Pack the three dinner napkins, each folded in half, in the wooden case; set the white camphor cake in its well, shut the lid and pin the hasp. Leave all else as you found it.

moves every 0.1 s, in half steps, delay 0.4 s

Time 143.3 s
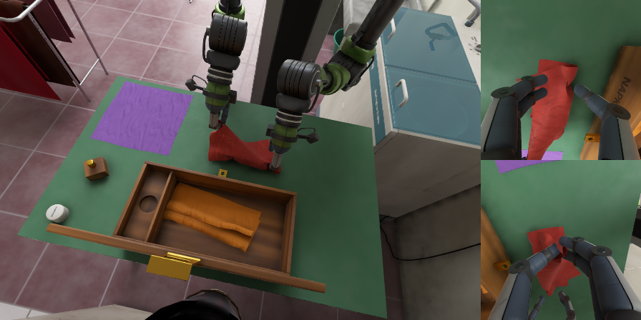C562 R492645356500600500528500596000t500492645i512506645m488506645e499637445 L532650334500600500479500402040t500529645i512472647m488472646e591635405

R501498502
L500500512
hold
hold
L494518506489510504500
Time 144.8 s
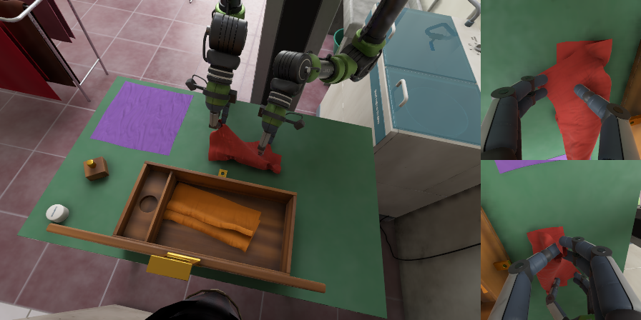C562 R492645356500600500528500596000t500492645i512506645m488506645e499637444 L527661347492598481460480410040t500529645i512472647m488472646e607637419

R516506523500498500500 L523502531m500498501
R517506525500498500500 L524502532i500497501m500497501
R517506525 L523502531i500496501m500496501
R514506524500498500500 L522500529
R513506522500498500500 L521502527i500495501m500495501
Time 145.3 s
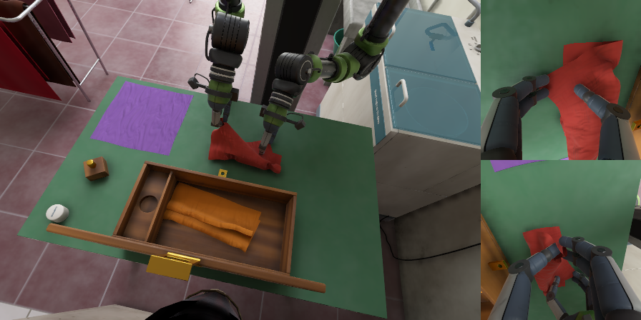C562 R494646359500600499528501596000t500492645i512506645m488506645e499637449 L529662350491598481460479411038t500529645i512474646m488474646e610637422

L517502520m500494501
R506500510 Li500495501
hold
Li500494502m500494502
hold
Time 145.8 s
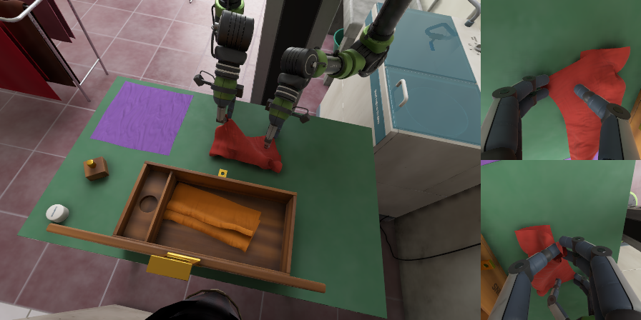C562 R497647363500600499526501597000t500492645i512506645m488506645e498636454 L533662356491598481460479411038t500529645i512474646m488474646e616636425

L502502503m500494502
Lm500494501
L502502503i500494501m500493501
L502496503
L501490502503500498500i500494501
L496490493511500496500i500494501
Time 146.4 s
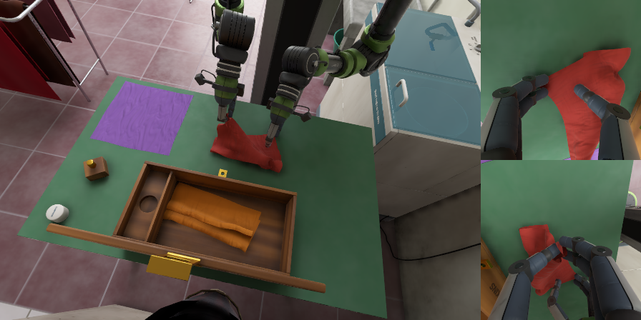C562 R497647364500600499526501597000t500492645i512506645m488506645e498636454 L534662356491598481460479411039t500529645i512473647m488473647e616636425

L491490485518500491500i500499500m500498500
R500500500 L484496477526500489500i500503499m500503499
R500500500 L484502477528500488500i500504499m500505499
L487506482522500489500i500504499
L494512490515500493500
L498514497
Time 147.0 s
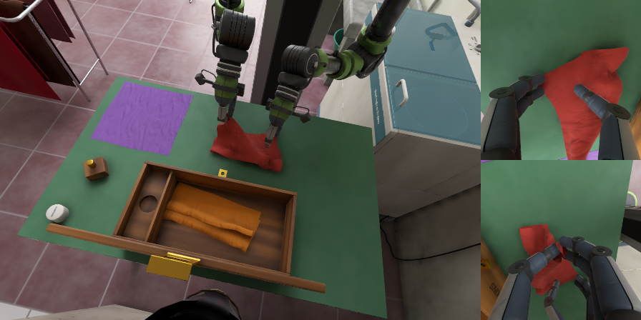C562 R497647364500600499526501597000t500492645i512506645m488506645e498636454 L533661355494599488460486409045t500529645i512468648m488467647e612637423

L501514502
L501510502
hold
L501504502
hold
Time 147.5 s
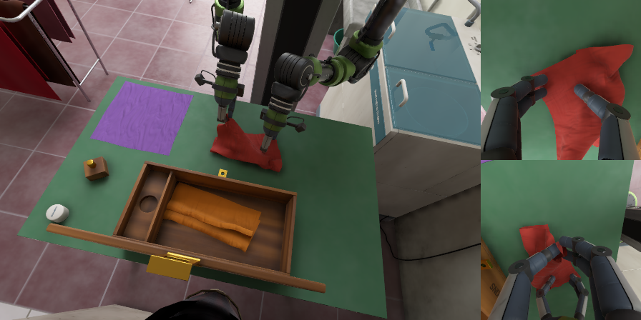C562 R497647363500600499526501597000t500492645i512506645m488506645e498636454 L531663352500600501459501409040t500529645i512472646m488471647e603637416

Lm500501500
Lt500500501
Lt500492500i500508500m500508500
Lt500498500i500502500m500502500
Lt500492498i500506499m500506499
Lt500486496i500510497m500511497
Lt500484495i500512497m500513497
hold
